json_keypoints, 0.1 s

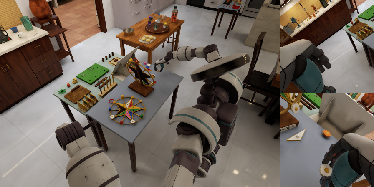R 748 -646 891, 3 0 -100, 97 22 3, 29, tips 21 33 153, 34 82 154, 9 81 154. L 463 582 1335, 4 0 -100, -100 0 -4, 50, tips 21 -23 153, 34 -93 155, 9 -93 155. Base. Camera -61 690 2085, 44 -54 -71, -79 -62 -2
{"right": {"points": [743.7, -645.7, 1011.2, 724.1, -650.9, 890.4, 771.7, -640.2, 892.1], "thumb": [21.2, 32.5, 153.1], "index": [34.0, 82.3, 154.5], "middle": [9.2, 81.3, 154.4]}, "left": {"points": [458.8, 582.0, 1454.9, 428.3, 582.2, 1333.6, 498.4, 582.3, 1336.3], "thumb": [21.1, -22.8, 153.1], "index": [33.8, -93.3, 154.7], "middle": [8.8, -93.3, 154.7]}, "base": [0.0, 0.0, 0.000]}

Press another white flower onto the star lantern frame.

{"right": {"points": [695.9, -616.3, 1024.3, 679.8, -619.5, 904.2, 712.9, -611.1, 904.4], "thumb": [23.8, 61.5, 144.1], "index": [31.8, 67.7, 150.5], "middle": [8.1, 68.1, 148.8]}, "left": {"points": [459.5, 581.8, 1453.8, 428.6, 582.1, 1332.6, 499.1, 582.2, 1335.1], "thumb": [21.3, -22.3, 153.0], "index": [33.7, -93.4, 154.7], "middle": [8.8, -93.4, 154.7]}, "base": [-0.1, 0.0, 0.000]}
